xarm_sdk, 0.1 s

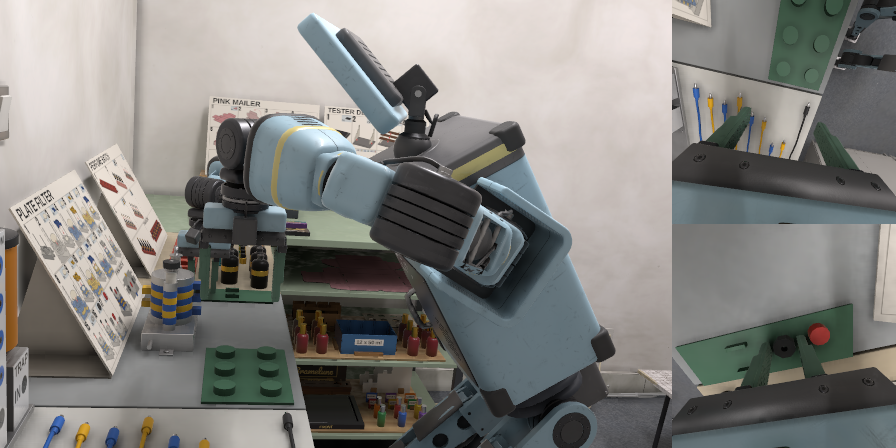R 509 -253 23, 0 0 -100, 100 -2 0, 36. L 441 273 186, 0 0 -100, -100 1 0, 88. Base. Camera 467 1206 484, -16 -97 -20, -99 14 9
right.set_servo_cartesian([509.4, -252.7, 23.3, -179.8, 0.0, 88.7])
right.set_gripper_position(277)
left.set_servo_cartesian([441.0, 272.8, 185.7, -180.0, 0.2, -90.4])
left.set_gripper_position(684)
base.move(0.0, 0.0, 0.0)

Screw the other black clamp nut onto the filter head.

right.set_servo_cartesian([509.2, -252.8, 20.0, -179.9, 0.0, 88.6])
left.set_servo_cartesian([440.5, 272.9, 185.6, -180.0, 0.2, -90.4])
base.move(0.0, 0.1, 0.0)
